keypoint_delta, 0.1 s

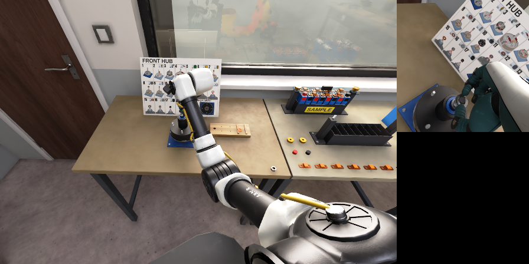R -68 485 577, -10 99 -6, -40 1 92, 8, tips 18 30 107, 18 62 109, 7 43 68, -10 41 61, -21 40 55. Base. Head -27 46. Camera 653, 0 73 68, 100 0 0

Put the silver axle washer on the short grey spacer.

R500503500497501508504501493t500501498i501495498m500500501r500500500l501500500
